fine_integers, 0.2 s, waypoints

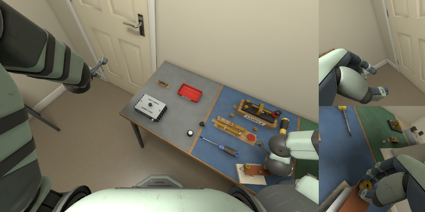R 218 -477 83, 2 2 -100, -1 -100 -2, 11, tips 12 26 104, 20 50 105, 5 50 105, -8 36 47. L 540 262 330, 53 -19 -83, -56 -81 -18, 18, tips 13 -18 105, 13 -61 106, 6 -37 62, -9 -34 55. Base. Head 0 58. Camera 121 -2 746, 53 0 -85, 0 -100 0
21810,-47715,8260,-31198,158,-375,1134,1178,2575,10399,2013,4954,10489,500,4985,10511,-819,3566,4714,53996,26159,32986,28368,-9739,9173,1789,1281,-1826,10452,1256,-6058,10554,554,-3691,6188,-851,-3395,5527,0,0,0,6,10135

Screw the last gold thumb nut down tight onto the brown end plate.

22023,-47781,8177,-30555,6103,-275,0,1540,3937,9990,1859,4244,10238,471,4273,10260,-814,3493,4785,54055,26172,32941,28363,-9737,9169,1800,1263,-1846,10468,1228,-6115,10541,552,-3698,6206,-850,-3394,5537,0,-3,-2,-15,10109
